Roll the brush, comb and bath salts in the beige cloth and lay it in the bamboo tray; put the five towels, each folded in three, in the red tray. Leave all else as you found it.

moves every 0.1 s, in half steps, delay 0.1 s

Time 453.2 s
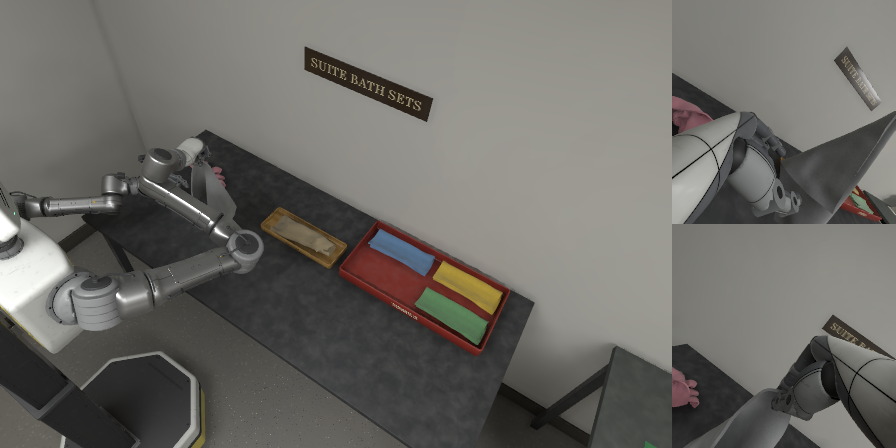C550 R396753524515591539540458581000t517539635i518556636m507548568r489547560e441761437 L364804535589521459458499409035t513485634i517414635m507453581r489456571e227803503

R502498510500504500500t503527490 L500496497500486500500e514532474
R502498513500504500500t503527490 L500496500500484500500
R502498516501506499500t503527490 L500496500499482501500
R502498518501506499500t503527489 L500496500499480501500
R500498520500506500500t503527489 L500496500500480503500
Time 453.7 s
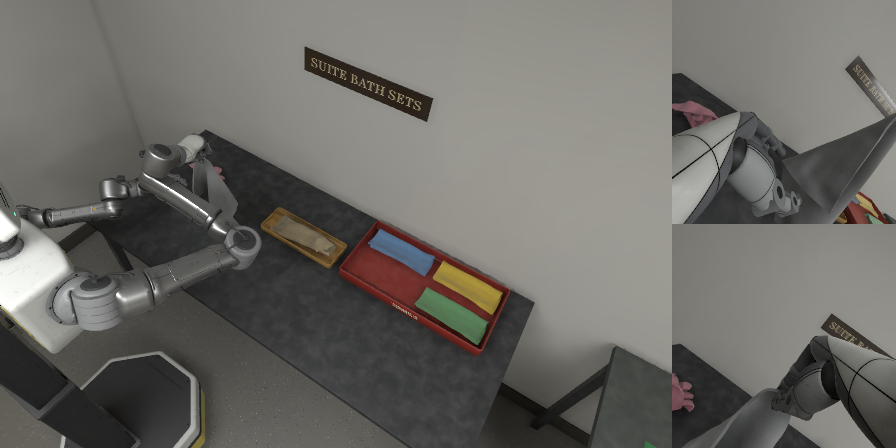C550 R396753528517591539543458580000t517539636i518556636m507548568r489547560e439760440 L364803536593522472471499404035t513485634i517414635m507453581r489456571e230812495

R502498521500506500500t503527489 L500496500501480501500
R503498523501506501500t503527490 L501496501501478501500
R502498524501508501500t503527490e488490516 L503496500500476500500
R502498524501508499500t503527490 L504494501499476501500
R502498527501508499500t503527490 L504494501500476503500
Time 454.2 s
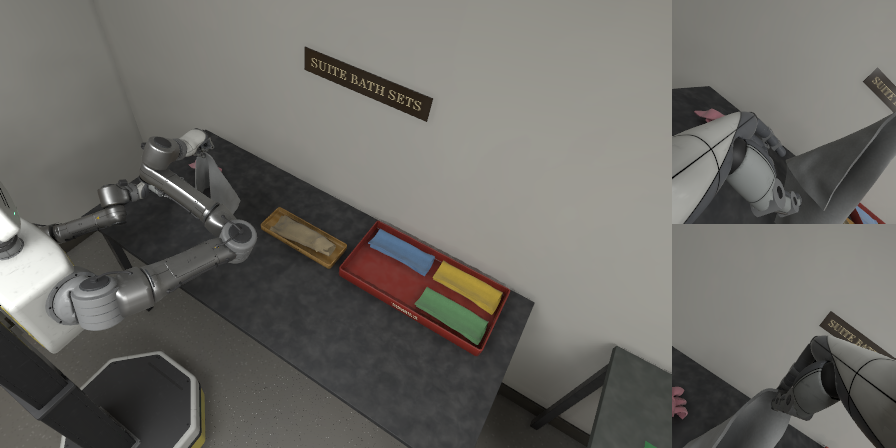C550 R397753535519591537548458577000t517539636i518556636m507548568r489547560e435758444 L364803538597524491491498400035t513485634i517414635m507453581r489456571e238823483

R502498527500508500500t503527489 L506494500500476503500
R502498527500508500500t503527489 L507492501501474501500
R502498527501508499500t503527490 L507494501500474500500
R502498527503508500500t503527490 L508494500499474501500
R502498524501508501500t503527490 L508494500500476503500e561518467
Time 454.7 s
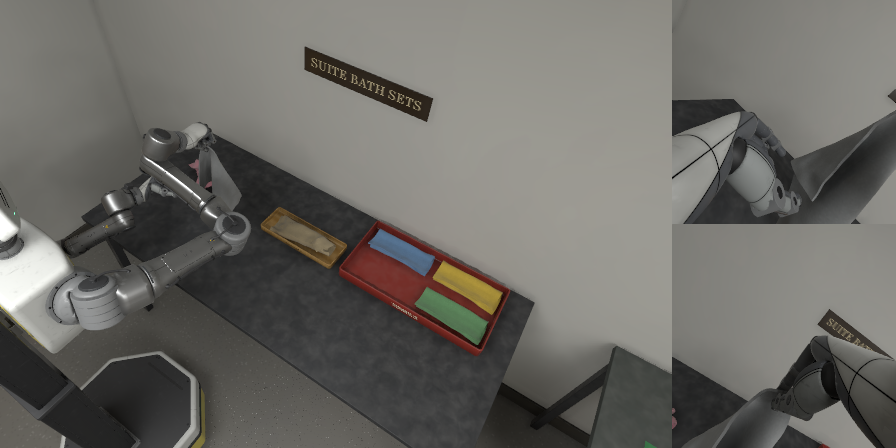C550 R398753544523591536554458573000t517539636i518556636m507548568r489547560e429756450 L366802540595526515516498401035t513485634i517414635m507453581r489456571e255832469

R502498524500506500500t503527490 L510492501500476503500
R502498524501506499500t503527490 L510494501500476503500e552508486
R502496521501506499500t503527490 L513494501501474501500e541500503
R500498520500506500500t503527490 L513494501501476501500e533496515
R499498518500506500500t503527490 L513494501499478501500e532492519
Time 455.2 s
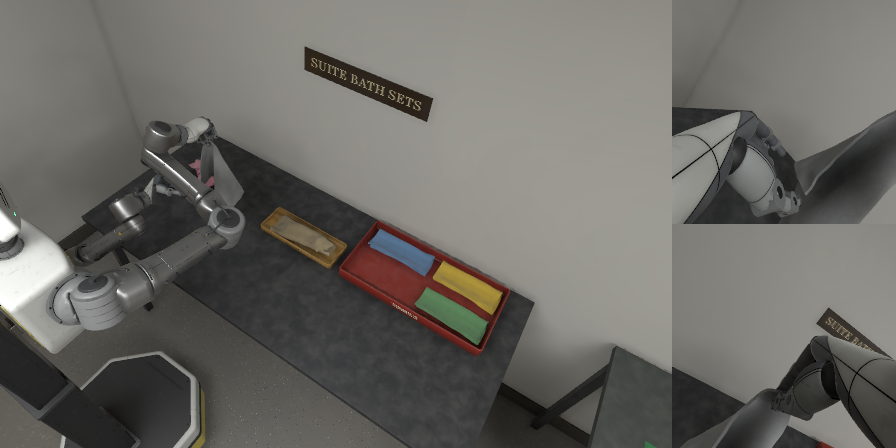C550 R398753550524591534558458570000t517539636i518556636m507548568r489547560e426754454 L368801542590528534535499406035t513485634i517414635m507453581r489456571e266834466

R500498517503506500500t503527490 L510492501499478501500e530490526
R500496514503504500500t503527490 L510492501500478503500e529490530
R500498511500504500500t503527490 L510494501500480503500e528488532
R502498510500504500500t503527490 L511496503500482503500e529488528
R502498507t503527490 L511494503501482501500e532488522
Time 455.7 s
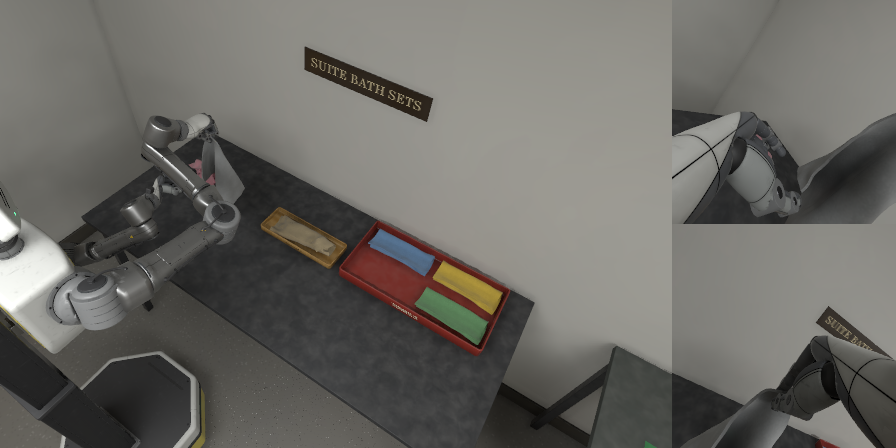C550 R399753555526591533561458567000t517539636i518556636m507548568r489547560e422753457 L370800543581529550553499415035t513485634i517414635m507453581r489456571e273832472

R502498504t503527490 L510494501500482500500e533490518
R500496503501502499500t503527490 L510494498499484501500e531490516
Rt503527490 L510494498499486501500e529490519
Rt503527490 L507496498500488503500e524488518
R499498499t503527490 L506496500501490501500
